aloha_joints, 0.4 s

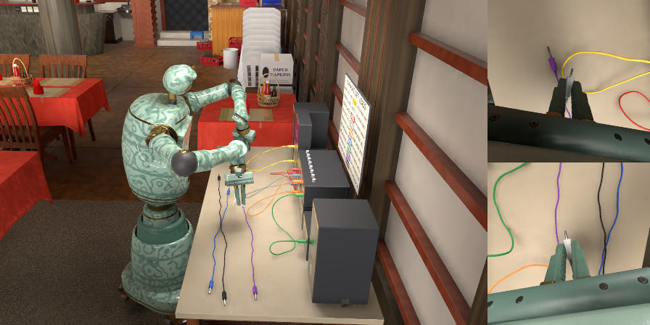R joints 123 66 -116 127 -142 116 -88, 434 -363 123, 10 -36 -93, -95 -32 2, 11. L joints 117 34 -109 122 -132 116 -66, 439 194 121, 13 35 -93, 92 -39 -2, 10. Torso joints 248. Base. Camera 503 -1852 1013, -4 90 -43, 100 4 0
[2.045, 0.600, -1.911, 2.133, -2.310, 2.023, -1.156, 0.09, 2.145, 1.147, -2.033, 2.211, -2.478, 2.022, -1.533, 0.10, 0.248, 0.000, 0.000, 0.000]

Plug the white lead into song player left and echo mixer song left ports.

[2.139, 0.550, -1.887, 2.043, -2.258, 1.971, -1.501, 0.00, 2.205, 0.937, -1.943, 2.124, -2.343, 1.974, -1.724, 0.00, 0.249, 0.000, 0.000, 0.000]
